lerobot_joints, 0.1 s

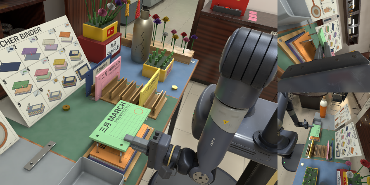R joints -83 72 105 -98 87 -93, 325 329 100, 100 2 -4, 4 0 100, 7. Torso joints 509. Base. Camera 158 784 621, 26 -77 -58, -91 -40 11
{"j1.pos": -82.6, "j2.pos": 71.7, "j3.pos": 104.8, "j4.pos": -98.3, "j5.pos": 87.3, "j6.pos": -93.3, "grip.pos": 7, "t1.pos": 509.3, "forward.pos": 0.0, "left.pos": 0.0, "turn_left.pos": 0.0}

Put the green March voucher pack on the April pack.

{"j1.pos": -82.8, "j2.pos": 72.7, "j3.pos": 104.1, "j4.pos": -98.1, "j5.pos": 87.5, "j6.pos": -93.3, "grip.pos": 0, "t1.pos": 509.4, "forward.pos": 0.1, "left.pos": 0.0, "turn_left.pos": 0.0}
